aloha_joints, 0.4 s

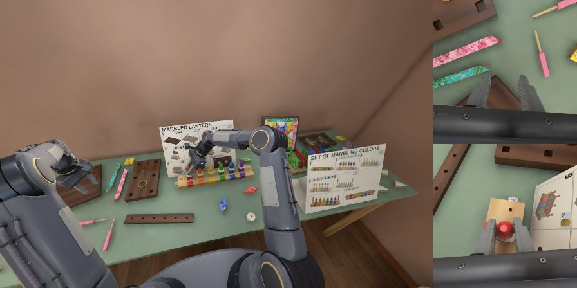R joints -3 59 15 71 7 56 -95, 553 31 105, -14 60 -79, 97 23 0, 24. L joints 5 38 -33 70 3 67 -148, 513 461 159, 0 0 -100, -89 45 0, 40. Torso joints 572. Base. Camera 56 -16 733, 72 -16 -67, -21 -98 0
[0.091, 0.661, -0.581, 1.218, 0.051, 1.164, -2.591, 0.36, -0.047, 1.028, 0.256, 1.232, 0.120, 0.985, -1.659, 0.22, 0.572, 0.000, 0.000, 0.000]

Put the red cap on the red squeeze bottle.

[0.090, 0.659, -0.581, 1.220, 0.051, 1.163, -2.591, 0.36, -0.047, 1.032, 0.256, 1.232, 0.119, 0.981, -1.661, 0.18, 0.573, 0.000, 0.000, 0.000]
